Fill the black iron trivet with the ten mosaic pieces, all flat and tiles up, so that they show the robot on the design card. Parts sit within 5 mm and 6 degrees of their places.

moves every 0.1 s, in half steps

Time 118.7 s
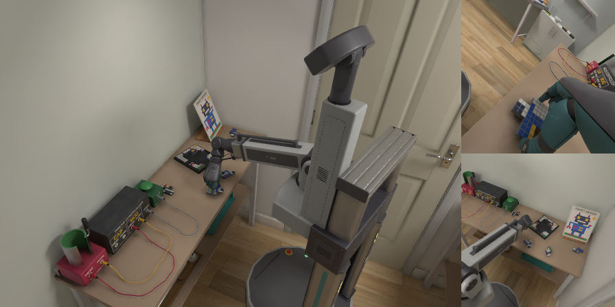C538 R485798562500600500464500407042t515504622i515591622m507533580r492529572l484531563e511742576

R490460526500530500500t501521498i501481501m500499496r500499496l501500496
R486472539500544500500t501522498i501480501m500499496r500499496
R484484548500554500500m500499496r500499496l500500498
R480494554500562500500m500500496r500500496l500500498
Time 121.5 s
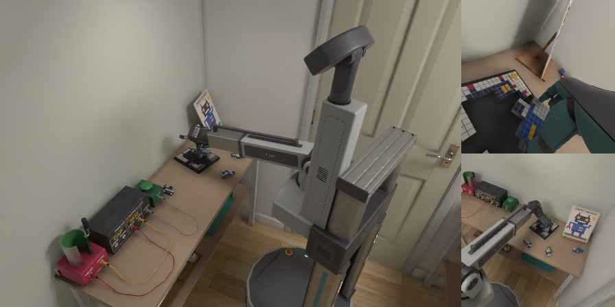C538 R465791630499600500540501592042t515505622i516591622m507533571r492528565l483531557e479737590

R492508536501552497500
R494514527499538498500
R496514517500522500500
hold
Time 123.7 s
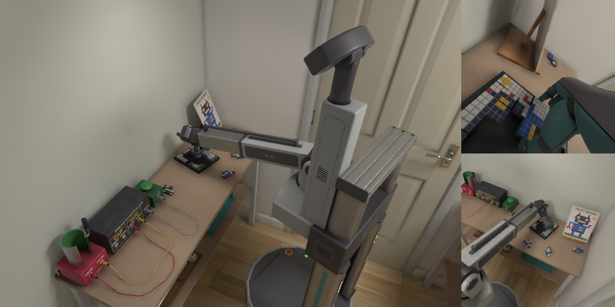C538 R464799635501600500565499576045t515503622i516593622m507533571r492528565l483531557e469744599

Rt500499500i501500500r500500499
Ri500501500
Rt500495500i500505499m500500501r500500501
Rt500493500m500501508r500500503l499501504
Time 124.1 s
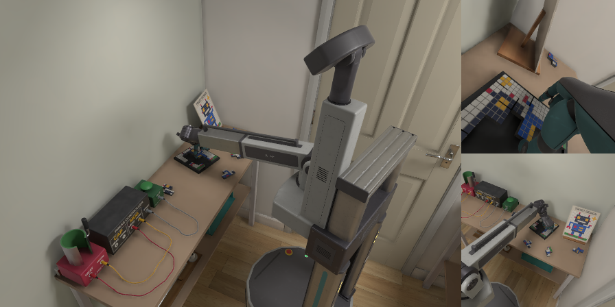C538 R464799635501600500565499576047t515501622i516594621m507533571r492528565l483531557e469744599

Rt500495500m499501511r499502507l499500506
Rm499502511r499502507l499500510
R501492502m499503508r499501506l500500506
R501476502m500502506r500502506l500501505
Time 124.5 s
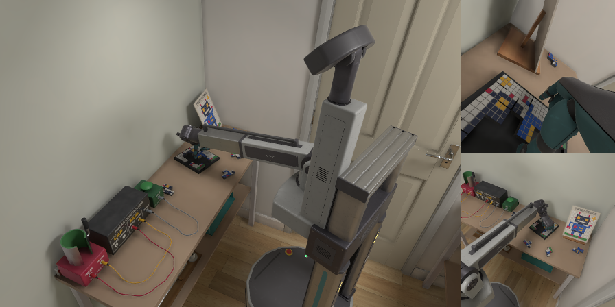C538 R464798635501600500565499576055t515496622i516598620m506535583r492530573l482531565e469743599

R499470494m500502504r500501503
R498474479r500501503l500501502
R495484459r500501502l500500504
R493490438
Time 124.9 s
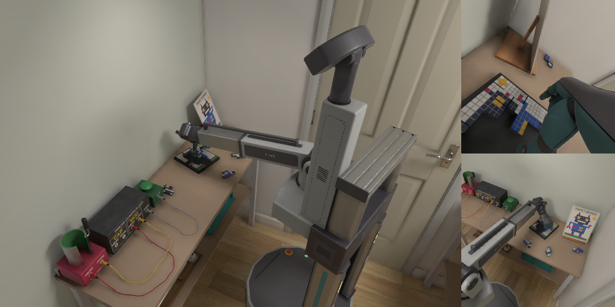C538 R464793631501600500565499576056t515496622i516598620m506536587r492531577l482532568e469739594

R491494423l500500503
R491498414498502501500
R490500411
R489500409
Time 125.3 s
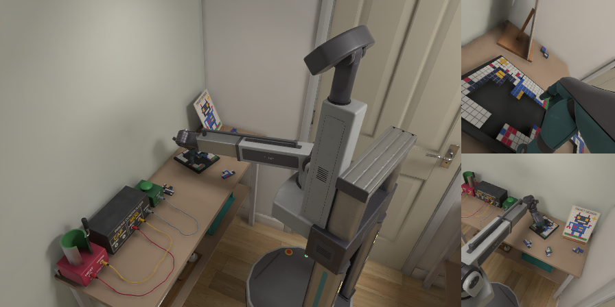C538 R462792615501600500566499575056t515496622i516598620m506536587r492532578l482532570e468738579

R490502413500500500500
R492506416
R493512429498500501500
R493518449
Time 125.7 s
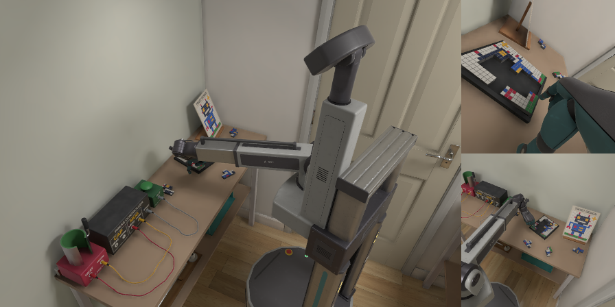C538 R459793595501600501566499575056t515496622i516598620m506536587r492532578l482532570e467739563

R495522469498500501500
R496522491
R495516504
R493508509
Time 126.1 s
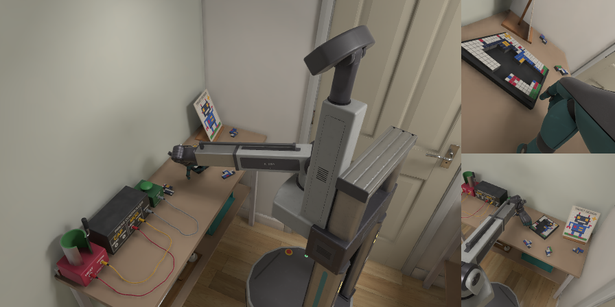C538 R458797591500600500566500575056t515496622i516598620m506536587r492532578l482532570e466743560

R493502509
R492500508
hold
hold
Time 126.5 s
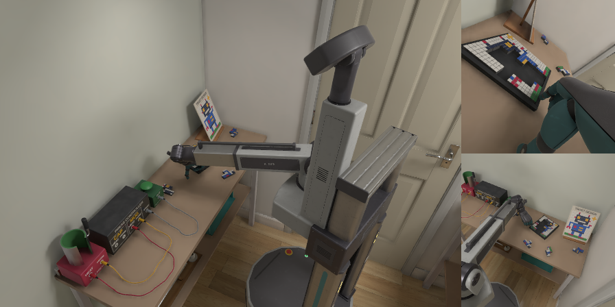C538 R457798592500600500566500575056t515496622i516598620m506536587r492532578l482532570e464743561

hold
R492492512500496500500
R482486523500490500500
R464486537498480501500
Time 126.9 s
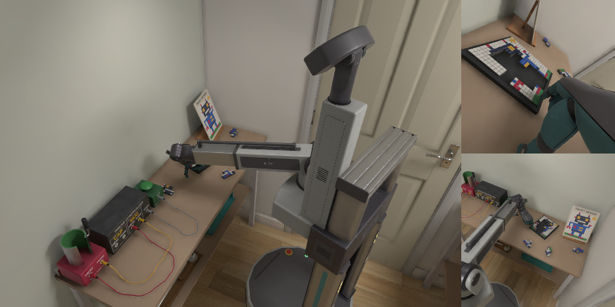C538 R456797593500600500564500577056t515496622i516598620m506536587r492532578l482532570e463742562

R449492548498474501500
R444498552501472502500
R449504548501474502500
R467512534501482502500
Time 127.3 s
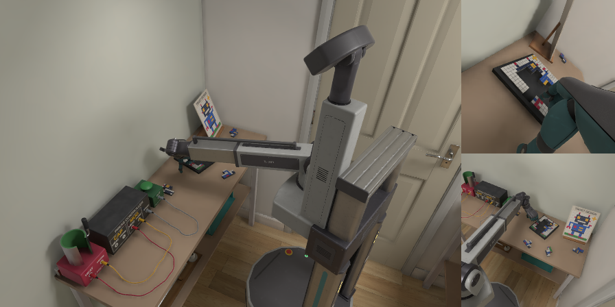C538 R444796604500600499547501588056t515496622i516598620m506536587r492532578l482532570e457741569

R485518520500488500500
R497520508
R503518501
R504512498501500502500
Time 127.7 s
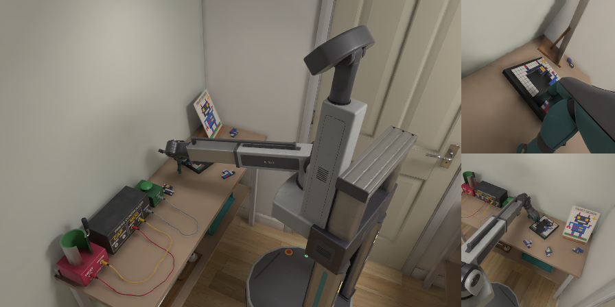C538 R442799606500600499543501590056t515496622i516598620m506536587r492532578l482532570e456744571

R505504496
R507500497
R507500497
hold
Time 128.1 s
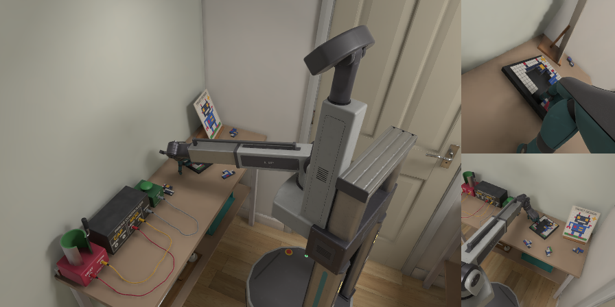C538 R443800605500600500543501590056t515496622i516598620m506536587r492532578l482532571e458745570

hold
hold
R501484502
R504468500
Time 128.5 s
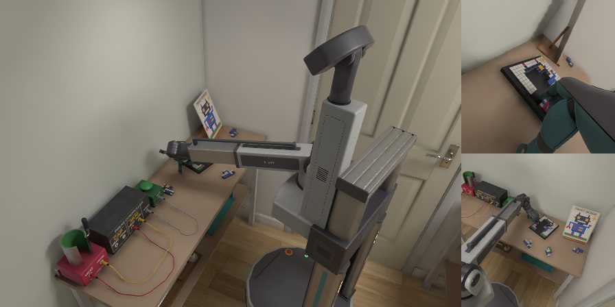C538 R443798605500600500543501590056t515496622i516598620m506536587r492532578l482532571e458744570

R517464499500504500500
R535470496500510500500
R558480492500514500500
R576488489500518500500
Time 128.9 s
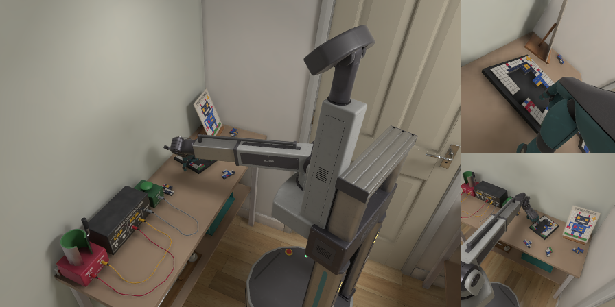C538 R453792603499600500549500587056t515496622i516598620m506536587r492532578l482532571e464738569

R590494487500522500500
R596498485499522498500
R599500483499524498500
R598500486499524498500
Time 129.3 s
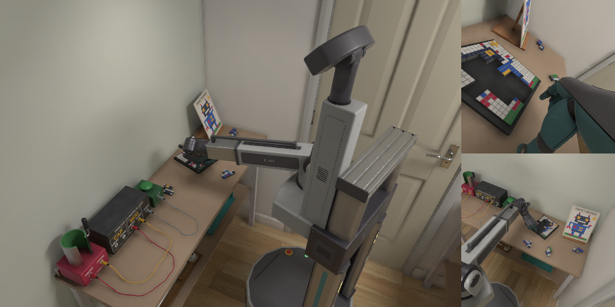C538 R473792599499600500563500577056t515496622i516598620m506536587r492532578l482532571e479737566

R601502487499524498500
R598502486499524498500
R594504485499522498500
R588510486499522498500
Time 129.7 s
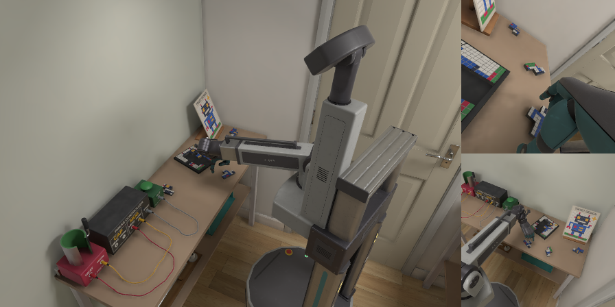C538 R491792596499600500574500567056t515496622i516598620m506536587r492532578l482532571e496737564

R568520490499518498500
R546526495499512498500
R523518499
hold
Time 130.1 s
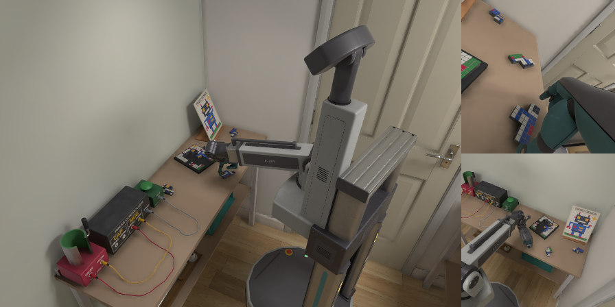C538 R502796594500600500580500560056t515496622i516598620m506536587r492532578l482532571e504740564

hold
hold
hold
R501508502
R501516502
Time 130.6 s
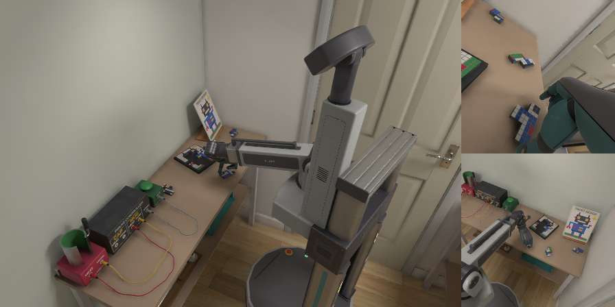C538 R502796594500600500580500560056t515496622i516598620m506536587r492532578l482532571e504741564

R499520503
R499520503
R501518502
R501512502
